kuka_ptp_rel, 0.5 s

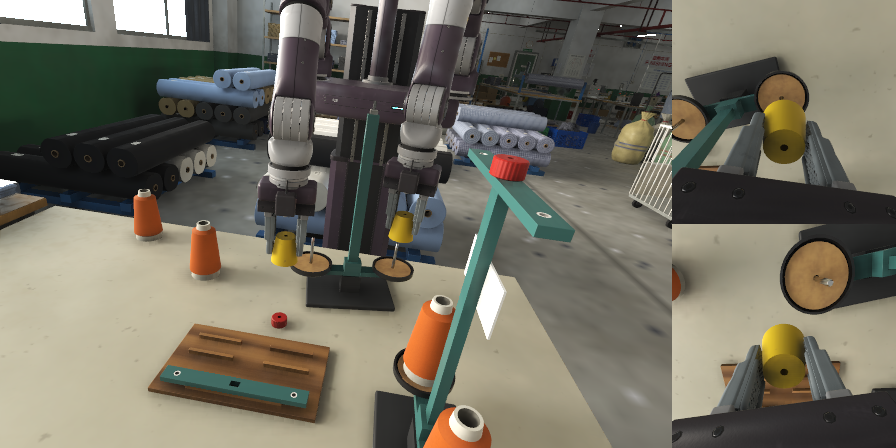R joints -9 62 20 62 0 35 1, 546 -113 134, 0 0 -100, -15 99 0, 42. L joints -13 41 31 86 -1 22 1, 450 97 171, 0 1 -100, 23 97 1, 41. Torso joints 832. Base. Camera 1124 21 460, -91 -7 -42, -13 99 10

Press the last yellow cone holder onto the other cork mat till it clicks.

R: PTP_REL {A1 0.04, A2 -0.02, A3 0.01, A4 0.02, A5 0.03, A6 -0.02, A7 -0.06}
R: GRIP(32.3)
L: PTP_REL {A1 -0.50, A2 0.34, A3 0.04, A4 -0.24, A5 -0.35, A6 -0.22, A7 0.61}
L: GRIP(31.0)
